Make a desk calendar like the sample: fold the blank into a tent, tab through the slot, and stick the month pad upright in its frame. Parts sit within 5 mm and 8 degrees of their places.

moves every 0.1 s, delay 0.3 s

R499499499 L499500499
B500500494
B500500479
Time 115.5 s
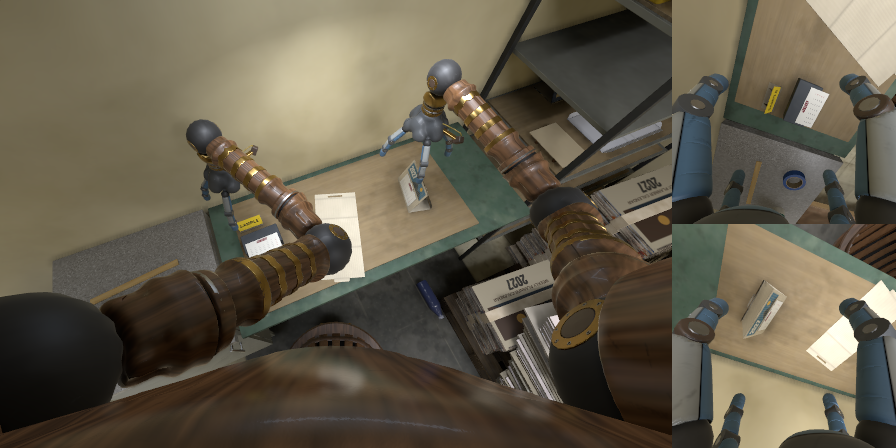C564 R565691410500600500400500501195t500390679i609500679m500609679r391500679e612627316 L417704375500600500600500499195t500610679i610500679m500390679r390500679e492640303

B500500464
L501498498 B500500458
B500500464
B500500480
hold
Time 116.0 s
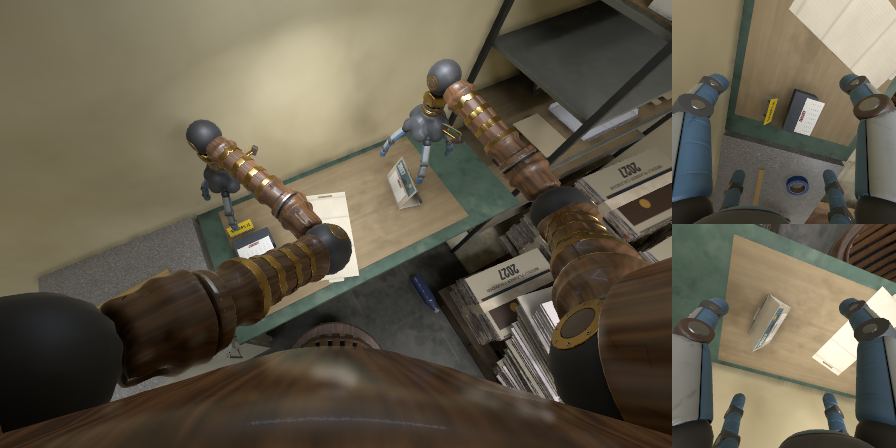C564 R566691410500600500400500501195t500390679i609500679m500609679r391500679e613627316 L417704375500600500600500499195t500610679i610500679m500390679r390500679e492640302

R494498499
hold
hold
hold
hold
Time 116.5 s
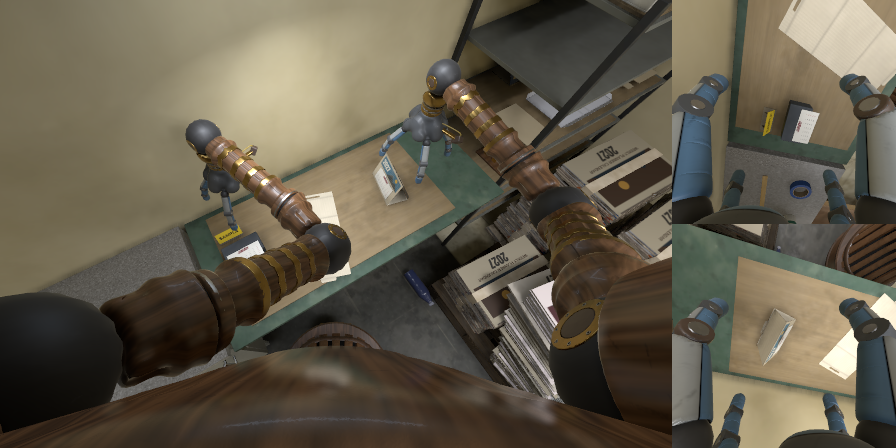C564 R565691410500600500400500501195t500390679i609500679m500609679r391500679e612627316 L417704375500600500600500499195t500610679i610500679m500390679r390500679e492640303

hold
hold
hold
hold
Lt500503499i503500499m500497499r497500499
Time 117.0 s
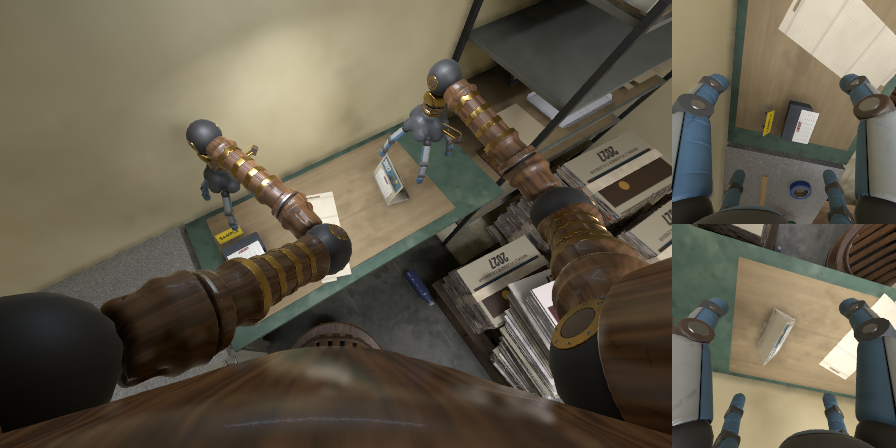C564 R565691410500600500400500501195t500390679i609500679m500609679r391500679e612627316 L417704375500600500600500499195t500610679i610500679m500390679r390500679e491640303

Lt500511494i511500495m500489495r489500495
Lt500521487i520500489m500480489r480500489
Lt500522483i524500485m500476485r476500485
Lt500515486i518500487m500482487r482500487
Lt500508492
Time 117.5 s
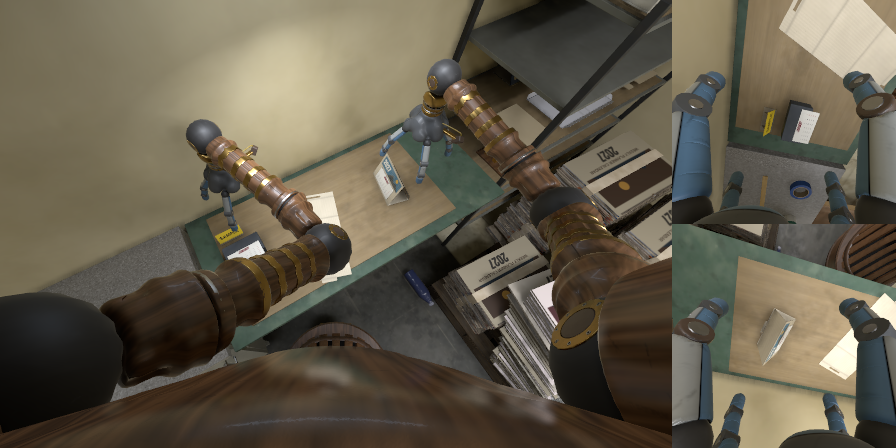C564 R566691410500600500400500501195t500390679i609500679m500609679r391500679e612627316 L417704375500600500600500499195t500621673i620500674m500380674r380500674e492640302

Lt500502498
Lt500501500
hold
Rt500510504i494500503m500494503r506500503
Rt500548512i473502510m500473510r527501510
Rt500586507i447504512m499447512r553502512
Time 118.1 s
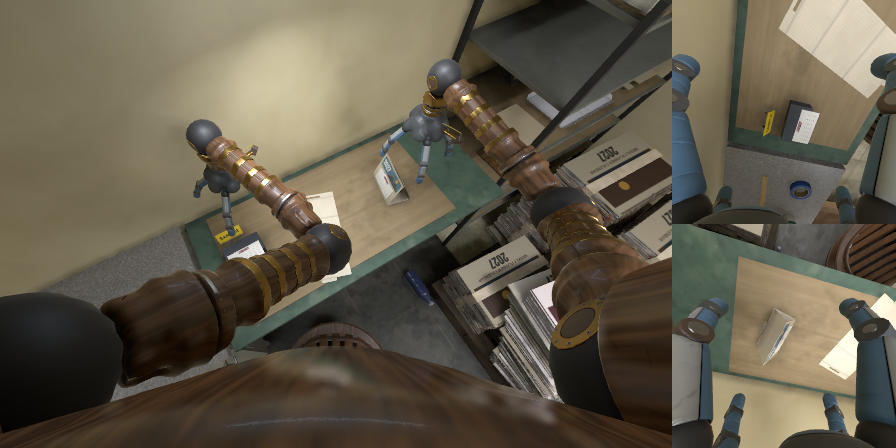C564 R565691410500600500400500501195t500390679i609500679m500609679r391500679e612627316 L417704375500600500600500499195t500637659i636500662m500364662r364500662e492640303

Rt500609484i436505508m499436508r564503508
Rt500590468i455503502m499454503r545503503
Rt500550474i477502499m500477499
Ri490500499m500490499r510501499
Rt500502499i493500498m500493497r506500498
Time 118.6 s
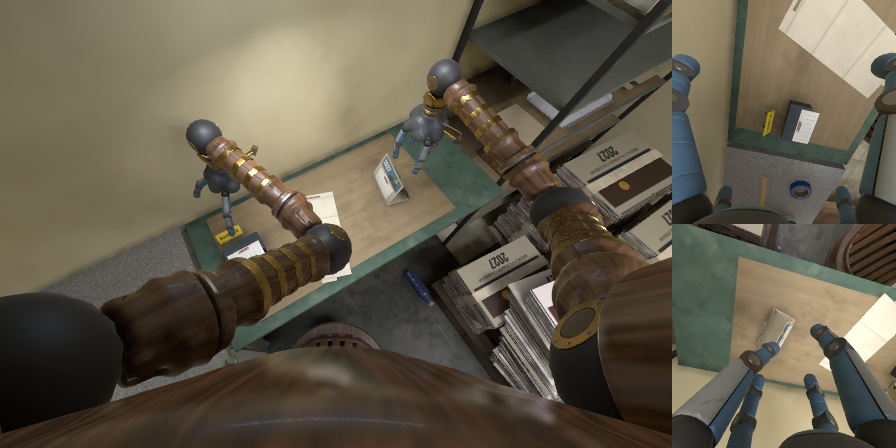C564 R565691410500600500400500501019t500509674i548505692m499548692r452503692e612627316 L417704375500600500600500499195t500637659i636500662m500364662r364500662e492640303

Rt500494505i485498487m500488488r511498487
Rt500480514i491496465m501491465r514497465
Rt500475516i500495449m501500449r500497448
Rt500482511i509497461m501504458r493498460
Rt500491505m500502471r489499481
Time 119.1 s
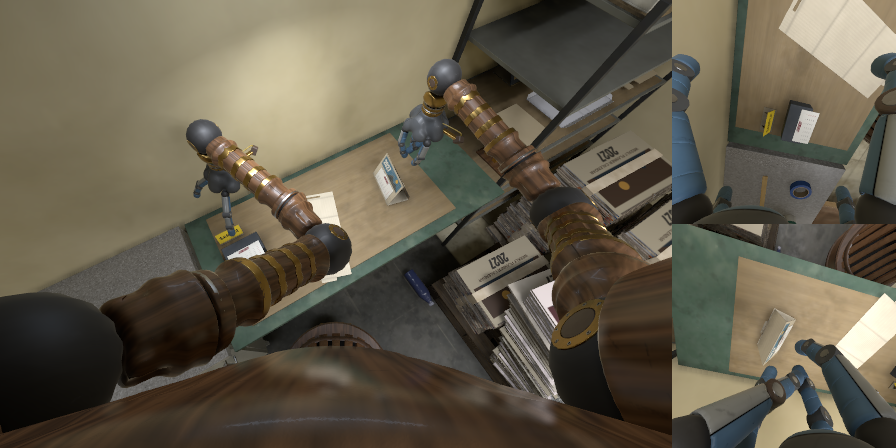C564 R565691410500600500400500501000t500521666i524503675m499529678r476502676e612627316 L417704375500600500600500499195t500637659i636500662m500364662r364500662e492640303

Rt500497501i507500496
Rt500496502i504500496m500502496r496500496
R499499498i502500496r498500495
R497507493500500502500m500501499 L507505498500502500500
R495518485500501505500 L518513497500505500500
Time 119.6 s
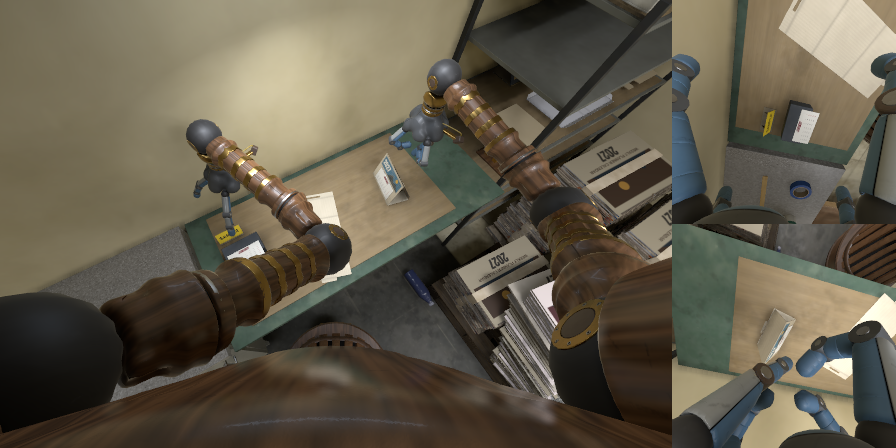C564 R565691410500600500400500501011t500502678i534500636m500533633r467500636e612627316 L417704375500600500600500499195t500637659i636500662m500364662r364500662e492640303

R492532475501502508500i500500499 L532522496500508500500
R489543467501502512500 L544530495500511500500
R488549463501502513500 L549534494501513500500
R487550462501502513500e491535454 L550534494501513499500
R486551462501502514500e488532454 L549535495500513499500
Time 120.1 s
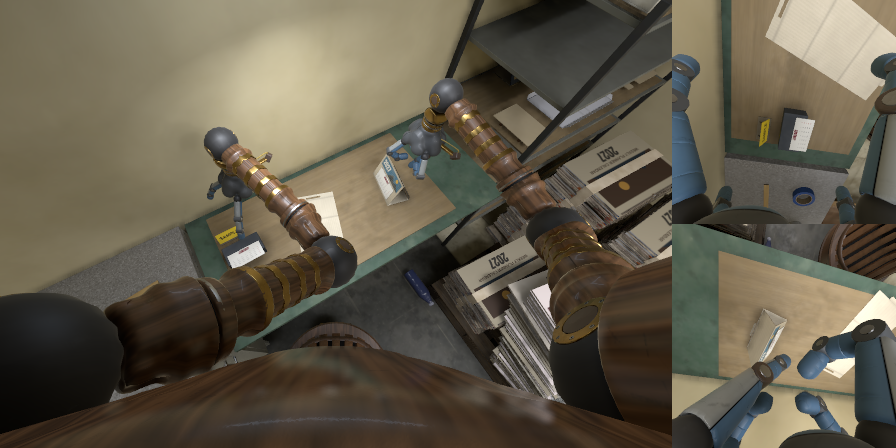C564 R562704400487599500401487503014t500501679i534500632m500534632r466500632e612639303 L431714374499600499599501487195t500637659i636500662m500364662r364500662e496644292

R486551463501502514500e483530454 L549536495500513499500
R486551464501502513500e478528456 L549535495500513499500
R487551463501502513500e475525459 L549535495500513499500
R487551462501503513500e473522462 L548535496501513500500
R487550463500503513500 L545534496501512500500
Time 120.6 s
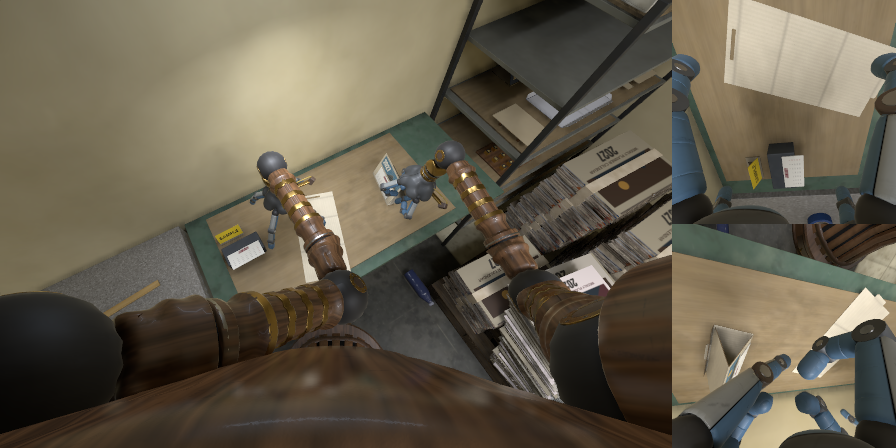C564 R554733381462592504408462506014t500501679i534500632m500534632r466500632e603658276 L459734372500600500593500463195t500637659i636500662m500364662r364500662e500648277

R489542468500502511500 L535536496500509499500
R491532476500501507500 L522539497500506499500
R495518486500500504500 L509534498501503499500e492503507
R497506494 L502525499
L499513500
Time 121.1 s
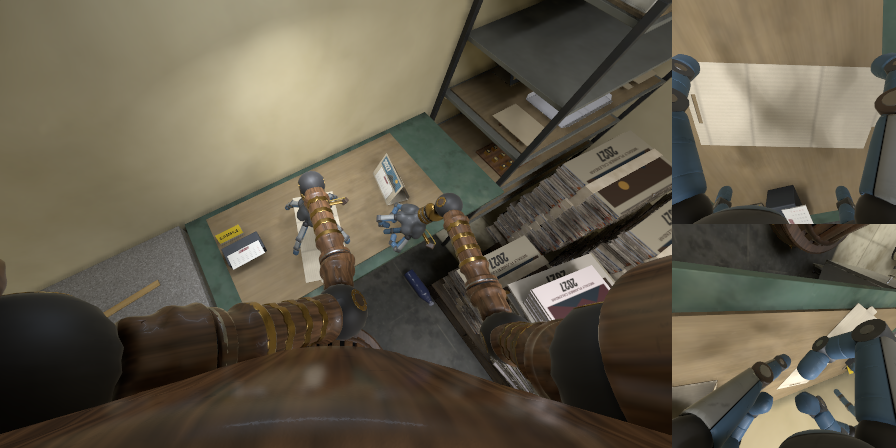C564 R547758364443582507419442509014t500501679i534500632m500534632r466500632e588667260 L480755371499600499584500445195t500637659i636500662m500364662r364500662e497650274

hold
L499499498
hold
hold
hold
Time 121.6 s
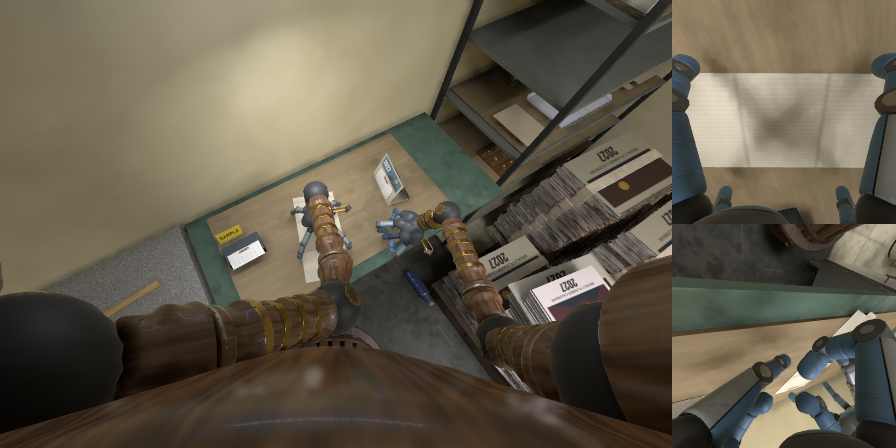C564 R546760362441581507420441509014t500501679i534500632m500534632r466500632e588667259 L482762370500600500583500445195t500637659i636500662m500364662r364500662e496651275

hold
R499498498 L498499499
hold
hold
L499505499
L499511499
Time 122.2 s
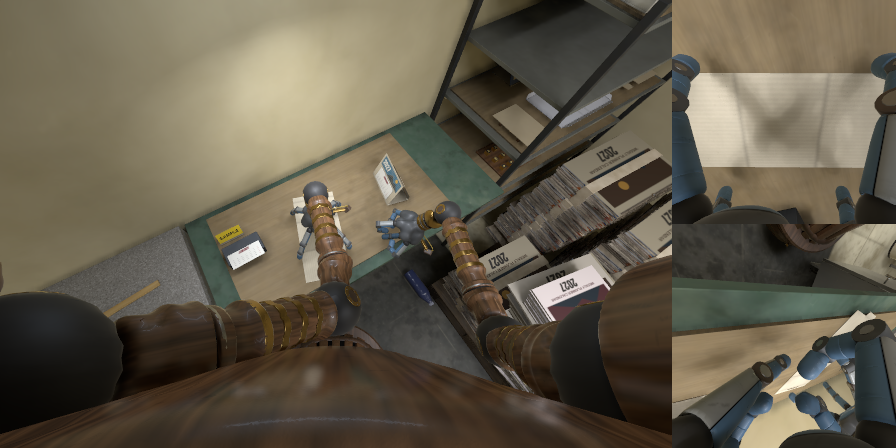C564 R546759362441581507420441509014t500501679i534500632m500534632r466500632e588667259 L481762370500600500583500445195t500637659i636500662m500364662r364500662e496651275

L499517498
L498520499
L498515499
L499508499
L500505499
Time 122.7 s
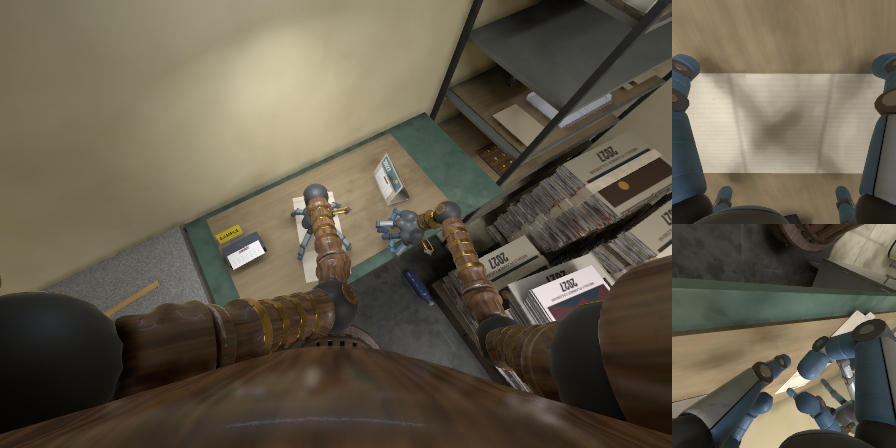C564 R546759362441581507420441509014t500501679i534500632m500534632r466500632e588667259 L481767370500600500583500444195t500637659i636500662m500364662r364500662e494652277

L501504499
L506503499500504500500i502500499m500498499r498500499
L511503500500508499500
L516503501499513499500i502501499
L518502501499517500500m501499500
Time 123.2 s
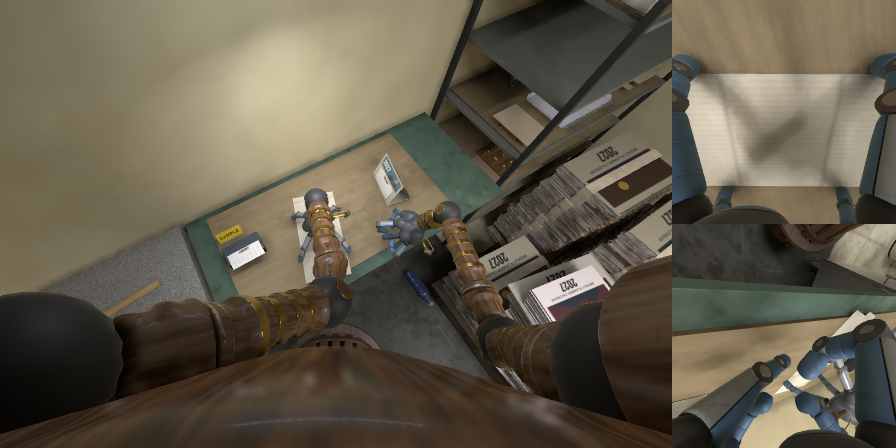C564 R546759362441581507420441509014t500501679i534500632m500534632r466500632e588667259 L482772371499600500583501444195t500637659i637499662m500363662r363500662e492653279

L517502499500518500500t500499499i500502500m501500500r502500501
L515502497500519499500
L512501497499519499500m501502501r503500502
L509501497500519500500i499502501m501502501r503499502e499500503
L504502498500519500500i498502501m501502501e498501502
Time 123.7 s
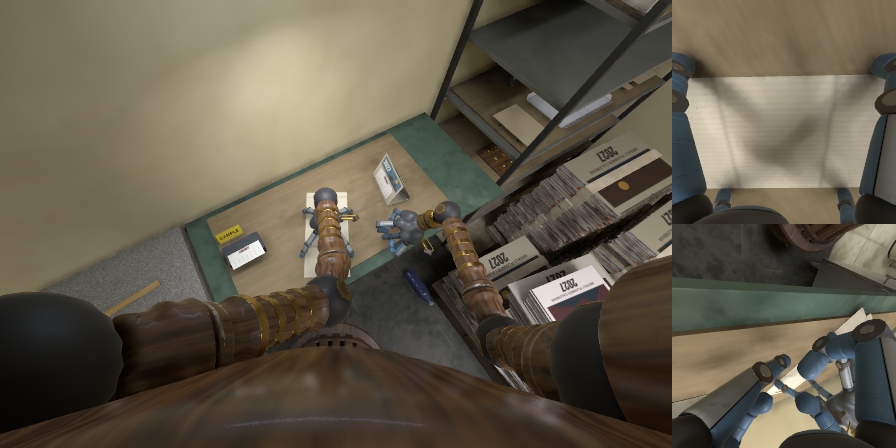C564 R546759362441581507420441509014t500501679i534500632m500534632r466500632e588667259 L490773371500600501565501424195t500637659i640499661m500360660r360501660e491653278

L501502498499519499500t500500501i498502501r503498502
L499502498499519499500
L499502498500519500500i498502501
L499502498500520500500r503498502
L499502498499520500500r503497502
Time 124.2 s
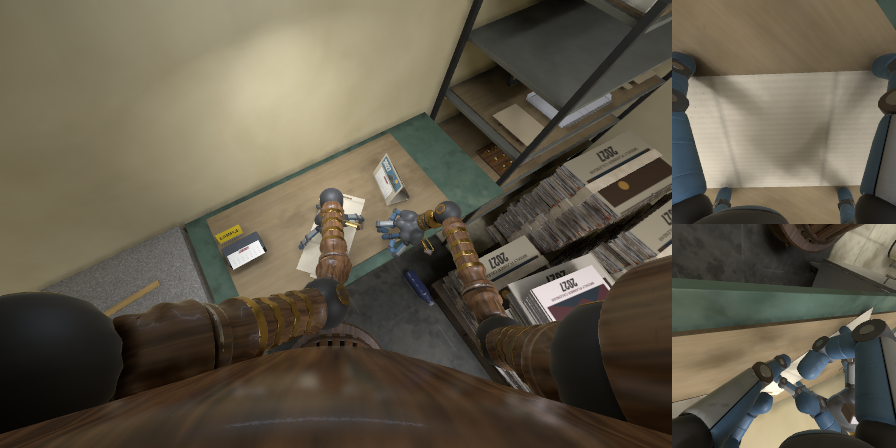C564 R546759362441581507420441509014t500501679i534500632m500534632r466500632e588667259 L493772371500600500537500407195t500637658i639500661m500362661r361501661e489655278

L498502498499519500500
L498502498500520500500
L499502498500520500500
L499502498499519500500m501500500
L498502498499519500500e497500505
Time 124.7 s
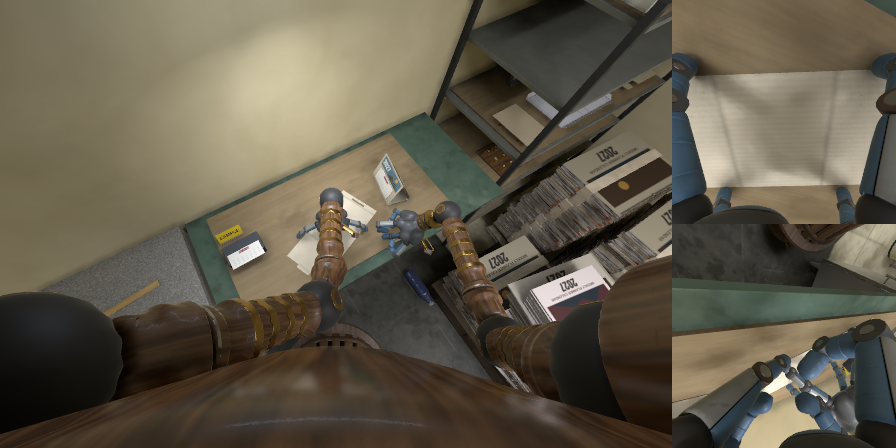C564 R546759362441581507420441509014t500501679i534500632m500534632r466500632e588667259 L494772371500600501504501400195t500637659i638500662m500362662r362499662e485657276

L498502498500520500500r502499501
L499502498500520500500
L499502498499519500500i499502500
L498502498499519500500t500499501r502499501
L498503498500520500500t500499500i500502500r501499501
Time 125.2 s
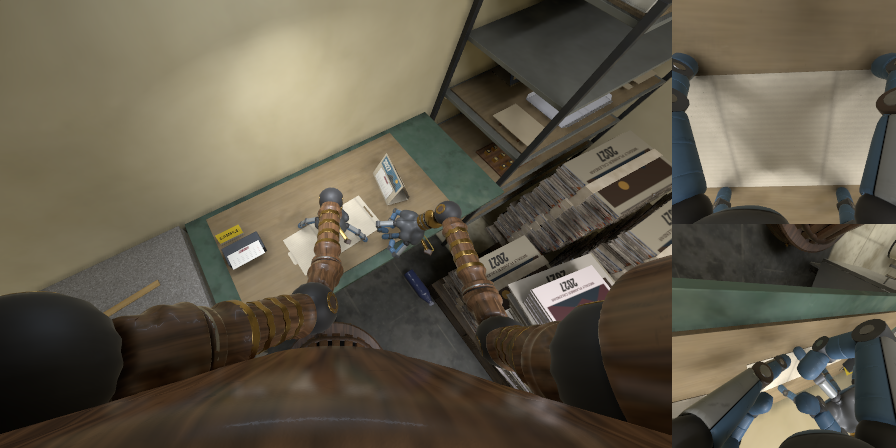C564 R546759362441581507420441509014t500501679i534500632m500534632r466500632e588667259 L494772371500600501470501405195t500637659i638500662m500362662r362499662e483658276

L498503500500520500500
L498503504500520500500
L499502514500520500500i500502500
L499502522500519500500r502499501
L499502522500516500500t500500501
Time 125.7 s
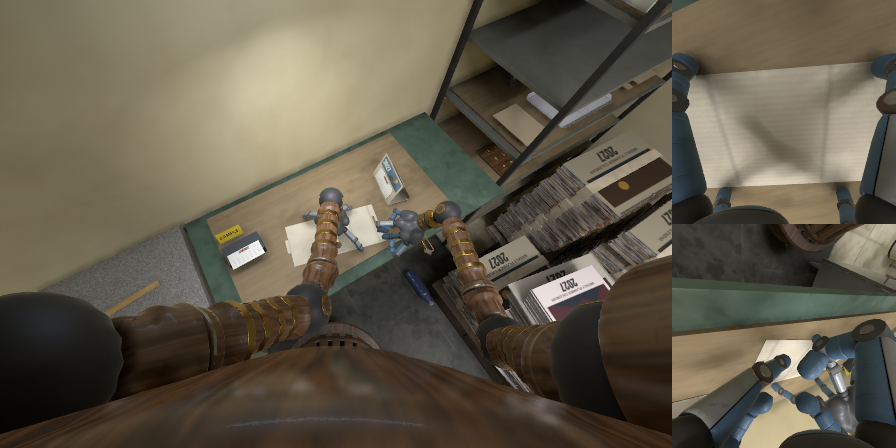C564 R546759363441581507420441509014t500501679i534500632m500534632r466500632e588667259 L494772372500600500440500420195t500637658i638500661m500362662r362500661e480659278

L498502516500511500500i498500501
L498502509500506500500
Li498499501
Li497499502m499500500
L499502499t500498501i497498502r500497500
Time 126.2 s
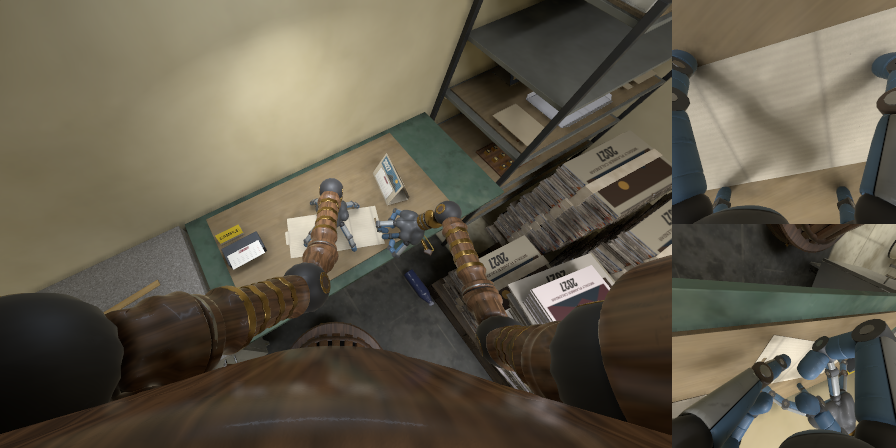C564 R546759362441581507420441509014t500501679i534500632m500534632r466500632e588667259 L494772381500600501422500438195t500638658i640502661m501362662r363501662e480655289

L499502499499502500500
L500502500499503500500m499500500e503495509
L500502502500504500500i496499502r500498500e503494509
L501502503500507500500
L501502504499509500500r499498500
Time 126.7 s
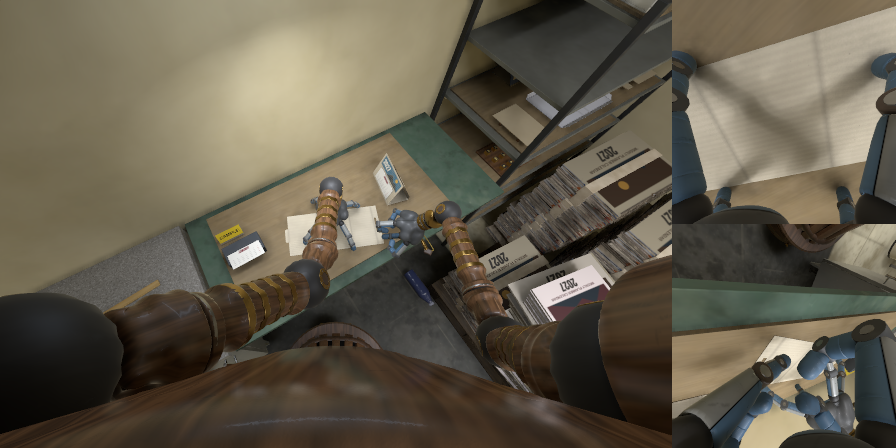C564 R546759363441581507420441509014t500501679i534500632m500534632r466500632e588668259 L494772382500600500421500439195t500637659i639500661m500362661r363500662e480655290

L500502505500510500500
L501502505500512500500m502500500r500499500
L501502504500512500500i497501502m503500500
L501502503500511500500m504500500r502500501
L500502502500509501500r503499502
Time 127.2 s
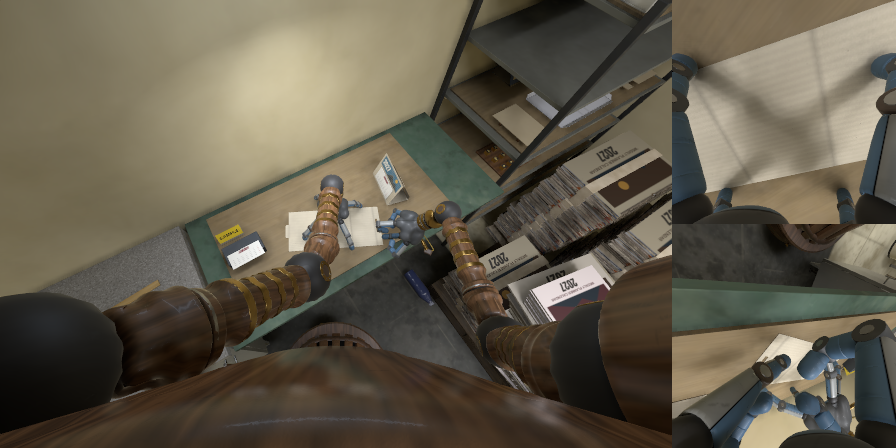C564 R546759362441581507420441509014t500501679i534500632m500534632r466500632e588667259 L495772384500600500414500450195t500637659i638499662m498362661r360499661e480653294

L500502501500506500500i497501502
L499502499500504500500i497502502m504501501
hold
hold
L498496498
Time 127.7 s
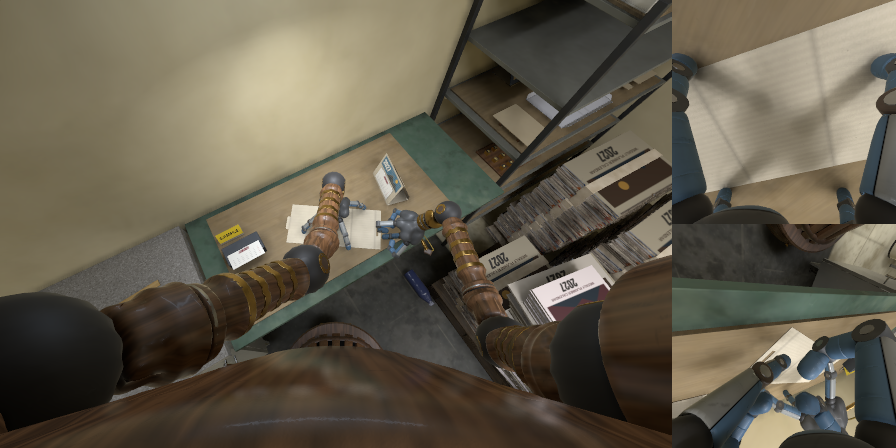C564 R546759362441581507420441509014t500501679i534500632m500534632r466500632e588668259 L496772387501600500408500461195t500637659i638499661m499361661r361500661e480652296

L499489498m502502501
L500479498500503500500i499500501r501501501
L501469497500505500500t500501500i502499499m498500500r500501500
L504459494500512500500t500501499r499501499e507505481
L507452491500518500500e507505479
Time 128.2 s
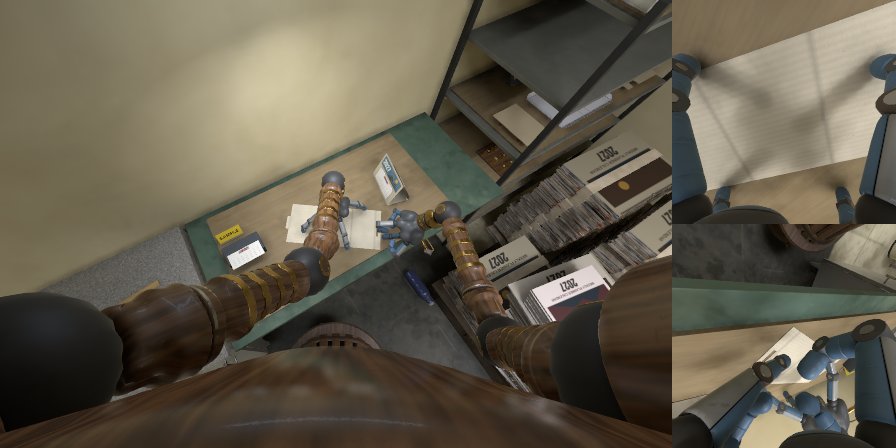C564 R546759362441581507420441509014t500501679i534500632m500534632r466500632e588667258 L496769386500600500407500463195t500636659i636501663m502363662r363499662e481653292

R499499498 L509449490500522501500i501500499
L509450489499523501500
L508459491499519500500
L506471494499514500500
L502485496499507500500
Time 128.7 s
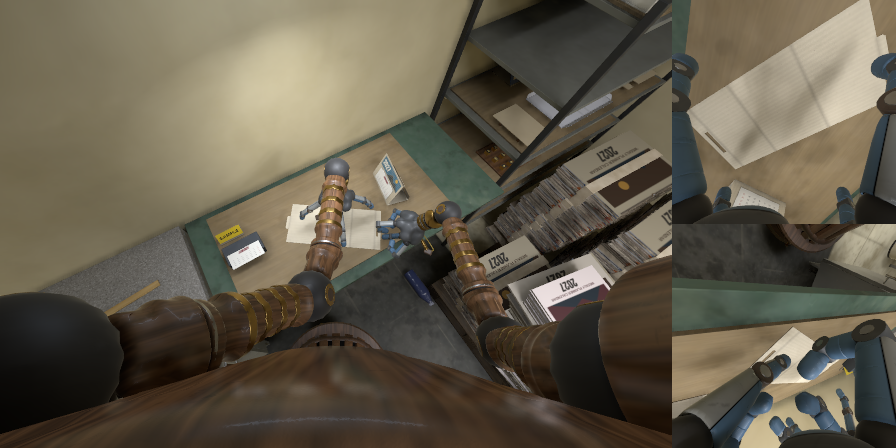C564 R546759362441581507420441509014t500501679i534500632m500534632r466500632e588668259 L500745383499600501400500492195t500637658i638500662m501362662r362500662e482658280

L500495498499502500500
hold
hold
hold
Lt500496504i501500500m499504503r498500499
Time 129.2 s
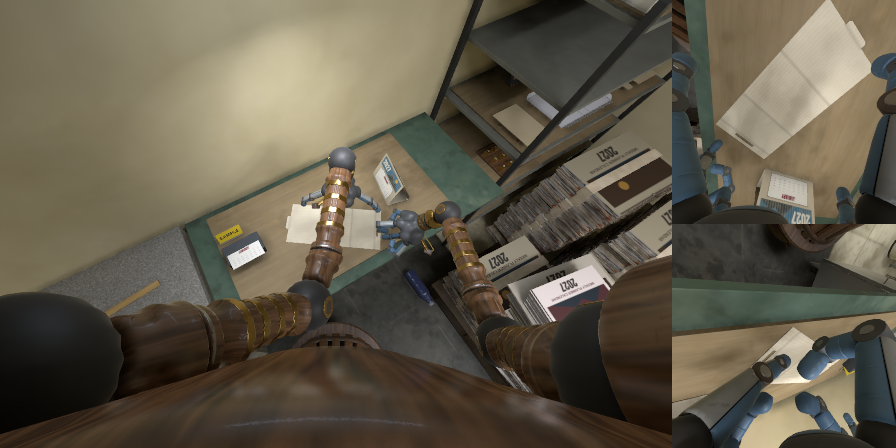C564 R546759362441581507420441509014t500501679i534500632m500534632r466500632e588667259 L502735381499600500400499509195t500637658i638500661m501362662r362500662e481658278

Lt500487511i502500499m499513509r496500498
Lt500479517i505500498m500522514r498500500
Lt500479515i502500500m500523514r498500500
Lt500486509i505500497m500517509
Lt500494503i503500498r497500499
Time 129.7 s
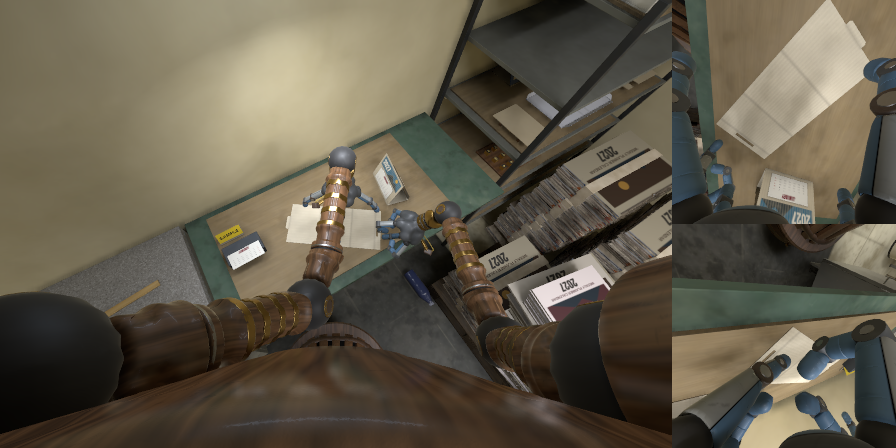C564 R546759362441581507420441509014t500501679i534500632m500534632r466500632e588668259 L502734381499600500400499509195t500624670i641500660m500373670r359500660e481658278

Lr496500497
Lt500499500
L500501498t500497500m500503500
R501499499 L502511496t500491500m500509500
R503498500500499499500 L505523494t500487500m500512500e503499501
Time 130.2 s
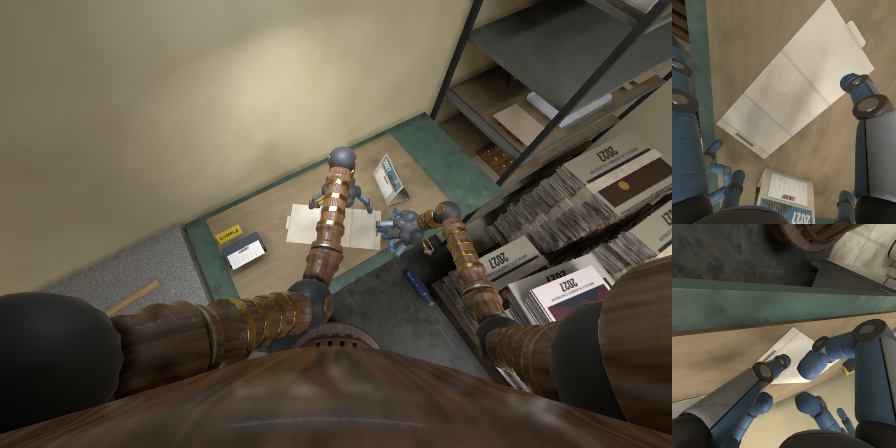C564 R546759362441581507420441509014t500501679i534500632m500534632r466500632e588668259 L502734381499600500400499509195t500610678i646500657m500390679r355500658e481658278

R504498500 L509538491t500489500m500512500e502499501
R504499500500499500500 L513546489t500492500m500511500e500499502
L510541489t500495500m500511500e500499504
L507529492t500495500m500512500e500498504
L502514495t500494500m500512500e500498503
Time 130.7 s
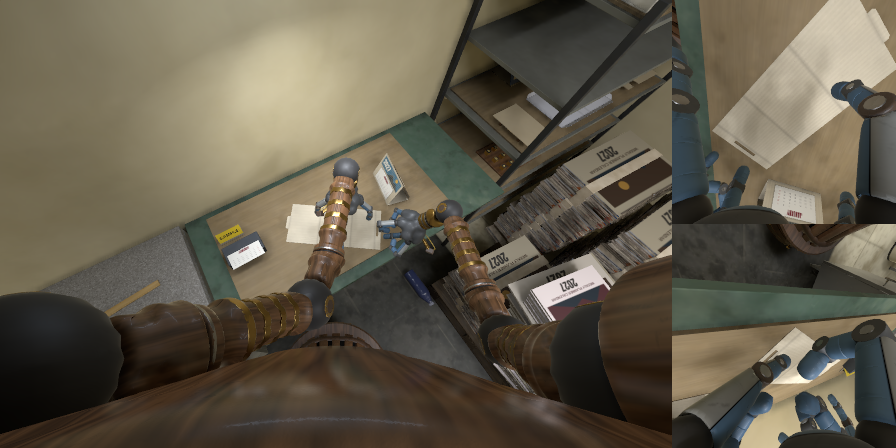C564 R548759363442581506419442508014t500501679i534500632m500534632r466500632e590667260 L506750377499600500400499509169t500595679i646500657m500406679r354500657e482658278

R499499498 L499503497t500492500m500512500
Lt500492500m500512500
Lt500492500m500512500
Lt500492500m500512500
Lt500492500m500512500
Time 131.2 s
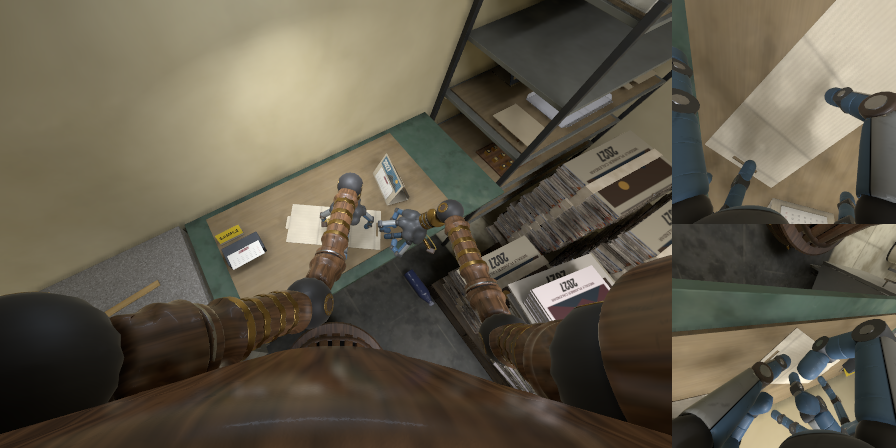C564 R548759363442581506419441508014t500501679i534500632m500534632r466500632e590667260 L508759375499600500400499509140t500584679i646500657m500424679r354500657e481658279

Lt500492500m500511500
Lt500492500m500505500
Lt500489500m500504500
Lt500488500
Lt500498500
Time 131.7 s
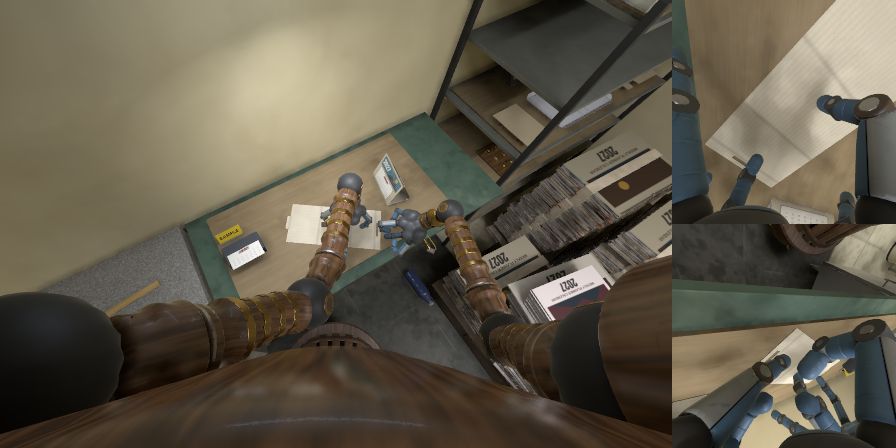C564 R548759363442581506419441508014t500501679i534500632m500534632r466500632e590667260 L508759375499600500400499509111t500571679i646500657m500441679r354500657e481658279

Lt500494499i498500501m500512497r503500502
L499500499t500498500i499500500m500498500r500501500
R498502498500500499500 L499507499i501500499r499500499
R498507498 L499515499
R497512498500500498500 L499519499500501499500
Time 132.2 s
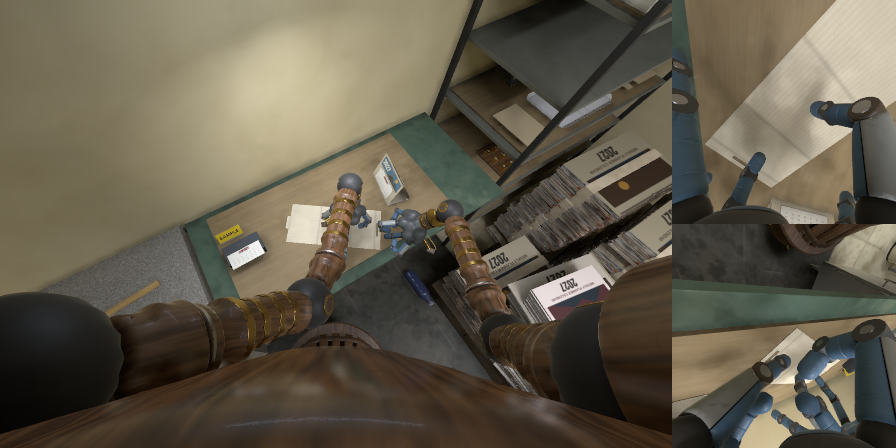C564 R548759363442581506419441508014t500501679i534500632m500534632r466500632e590667260 L508759375499600500400499509092t500560678i644500659m500448678r356500659e481658279

R497515499500500497500 L499519499
R497513499 L499515499
R498509499 L499509499
R498506499
R498504500
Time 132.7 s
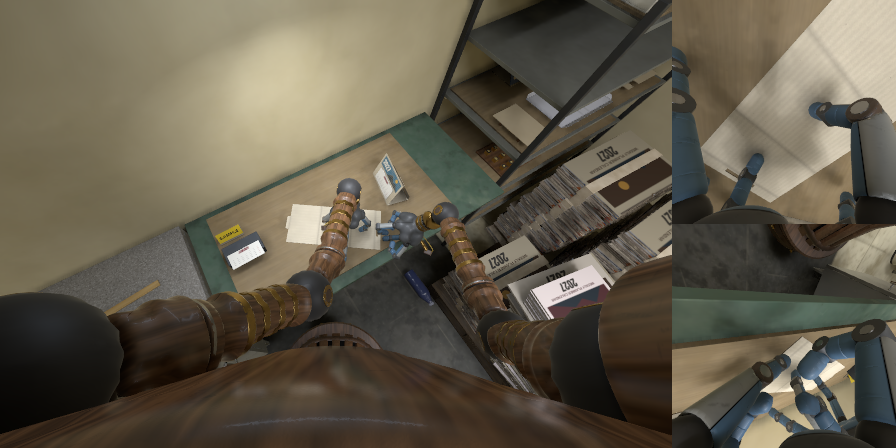C564 R547766363444583505418444508014t500501679i534500632m500534632r466500632e589667263 L509767376500600500400500510099t500560678i646500657m501441678r354500657e481657283

R495502500 Lt500499501
R491501500t500499500 Lm498498502
R491500500 Lm498497502
R494499500 Lt500498501
R494498500t500498501 Lm497497502
